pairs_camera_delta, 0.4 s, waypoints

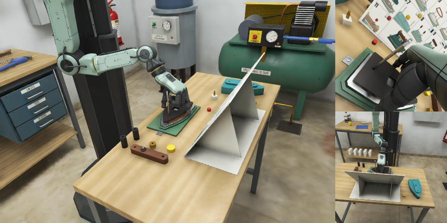R 37 -17 1083, 2 89 46, 86 22 -45, 72, tips 19 -6 149, 19 119 150, 8 52 89, -13 48 79. Base. Camera 1433, -7 -84 -54

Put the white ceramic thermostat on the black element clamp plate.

position x=-4 y=-54 z=-35 grip=-6 thumb thumb_x=+0 thumb_y=+5 thumb_z=+0 index index_x=+0 index_y=-5 index_z=+0 middle middle_x=+0 middle_y=+0 middle_z=+0 ring ring_x=+0 ring_y=+0 ring_z=+1 | base forward=+0 left=+0 turn_left=+0.0
